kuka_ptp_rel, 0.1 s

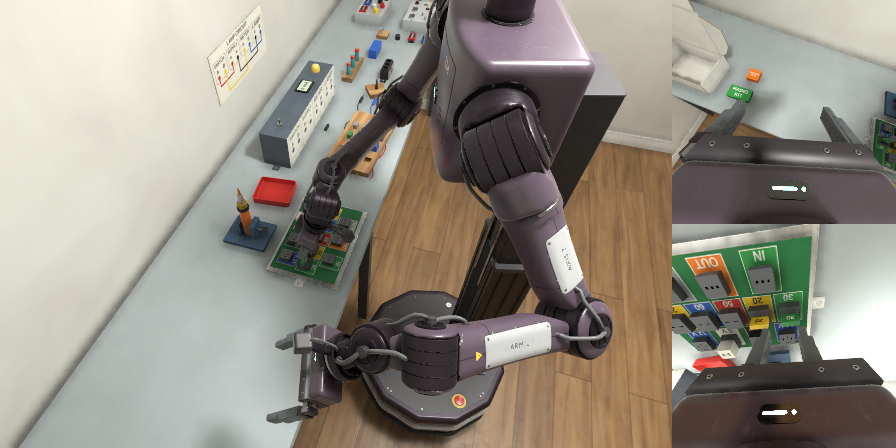R joints 20 11 -59 84 -31 -78 104, 422 13 81, 28 -9 -95, 29 96 -1, 39. L joints -34 25 53 126 -65 -26 -121, 397 456 322, 75 2 -66, 4 -100 1, 110. Torso joints 919. Base. Camera 269 721 1051, 6 -63 -77, -100 -6 -3

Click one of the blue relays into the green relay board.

R: PTP_REL {A1 -3.35, A2 2.24, A3 2.99, A4 4.00, A5 0.41, A6 -1.96, A7 1.09}
R: GRIP(41.7)
L: PTP_REL {A1 0.03, A2 0.04, A3 -0.03, A4 -0.06, A5 0.01, A6 0.00, A7 -0.01}
